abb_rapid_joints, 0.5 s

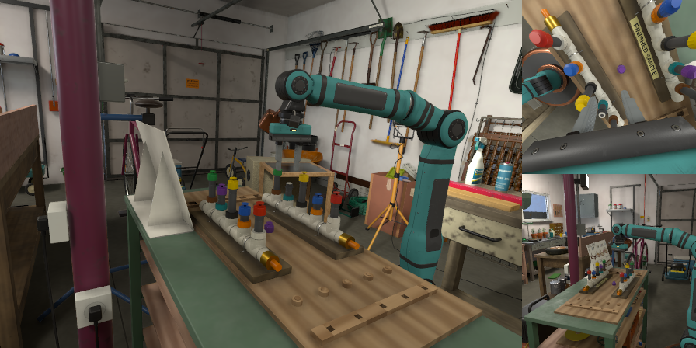R joints 17 -6 90 0 95 93, 569 -152 207, 0 0 -100, 94 -34 0, 43. Camera 1126 525 376, -55 -80 -22, -83 55 6
MoveAbsJ [16.6,-5.6,90.2,-0.1,95.4,93.3], vmax, fine, tool0;
g_MoveTo 42.6;

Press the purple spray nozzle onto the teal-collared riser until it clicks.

MoveAbsJ [15.9,-2.2,98.8,0.0,83.2,86.9], vmax, fine, tool0;
